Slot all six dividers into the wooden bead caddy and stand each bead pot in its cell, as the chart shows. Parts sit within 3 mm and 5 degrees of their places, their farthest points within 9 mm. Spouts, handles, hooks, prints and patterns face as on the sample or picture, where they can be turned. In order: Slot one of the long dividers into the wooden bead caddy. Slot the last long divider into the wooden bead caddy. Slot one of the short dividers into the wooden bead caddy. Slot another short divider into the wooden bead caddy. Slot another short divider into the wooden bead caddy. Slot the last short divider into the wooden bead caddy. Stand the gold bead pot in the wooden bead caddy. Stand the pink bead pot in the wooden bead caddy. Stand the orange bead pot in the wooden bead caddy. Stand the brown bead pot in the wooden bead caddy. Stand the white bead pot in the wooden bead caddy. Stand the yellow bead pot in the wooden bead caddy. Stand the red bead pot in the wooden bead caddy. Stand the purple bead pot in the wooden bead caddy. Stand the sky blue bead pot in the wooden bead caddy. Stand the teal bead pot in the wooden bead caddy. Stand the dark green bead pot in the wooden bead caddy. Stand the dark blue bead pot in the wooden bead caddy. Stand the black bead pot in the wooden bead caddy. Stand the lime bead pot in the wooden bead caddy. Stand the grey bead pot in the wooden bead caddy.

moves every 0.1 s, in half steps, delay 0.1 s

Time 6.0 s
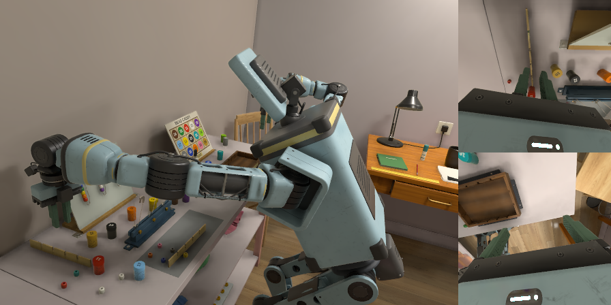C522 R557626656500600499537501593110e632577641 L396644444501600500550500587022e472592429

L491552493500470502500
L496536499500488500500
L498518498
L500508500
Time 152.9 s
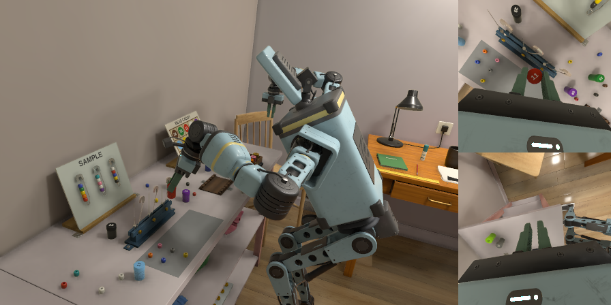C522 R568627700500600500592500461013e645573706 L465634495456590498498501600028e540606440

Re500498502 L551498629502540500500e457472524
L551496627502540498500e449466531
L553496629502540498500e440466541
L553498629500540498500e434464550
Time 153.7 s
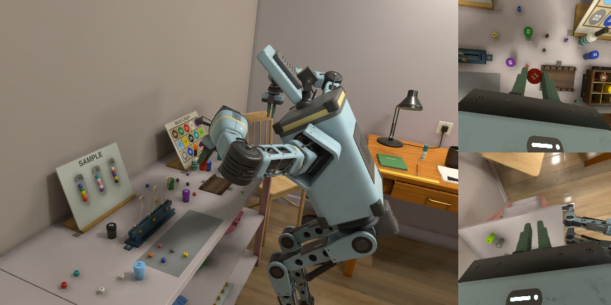C522 R568627700500600500592500461013e645573706 L486632549462590523553500585028e517592458

L552496625502536500500e438464600
L550496623502536500500e445468605
L552494623500536500500e452468608
L550494623500534500500e460474617
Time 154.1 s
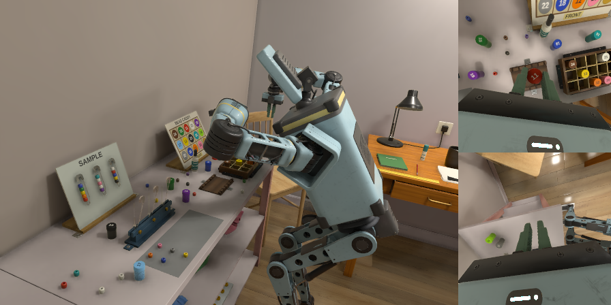C522 R568627700500600500592500461013e645572706 L497631575470590532574500568028e503584478

L550494623502532500500e468482619
L552498623502530500500e477488622
L552504623502528500500e487488624
L549522617502526500500
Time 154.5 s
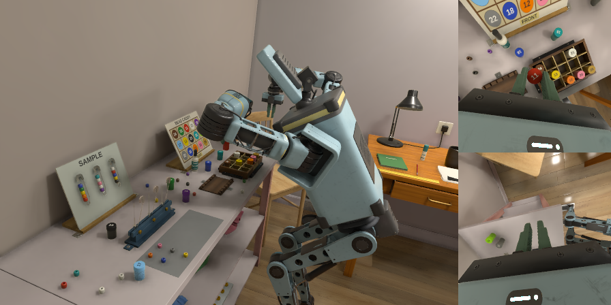C522 R568627700500600500592500461013e645572706 L509630602478590538587500549028e496579504

L545540608502524500500
L535558583502520500500
L522570555500514500500
L509564529e498528535
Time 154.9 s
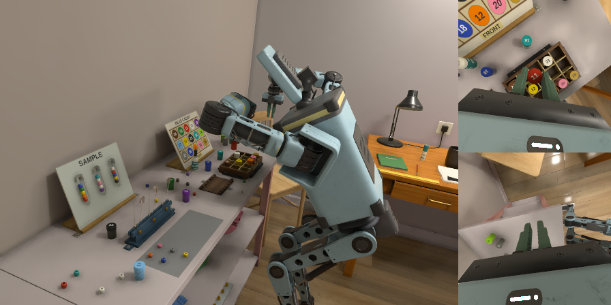C522 R568627700500600500592500461013e645573706 L518640623485590541594500534028e495583528

L502548512502502500500
L500526502
L500512498500500500500
hold
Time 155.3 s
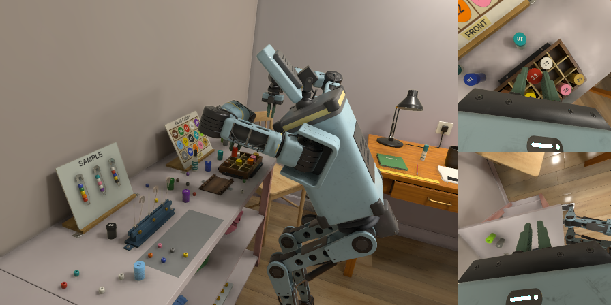C522 R568627700500600500592500461013e645572706 L518648625486590542595500532028e495588532

hold
L500502500
L500510502
L500522502
L500532502
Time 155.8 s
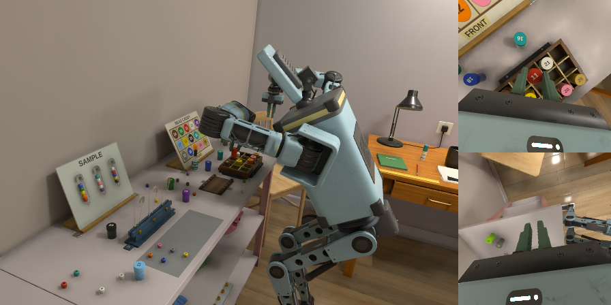C522 R568627700500600500592500461013e645572706 L518649625486590542595500532028e494588533

L500538500
L500532500
L500522500
L500516500
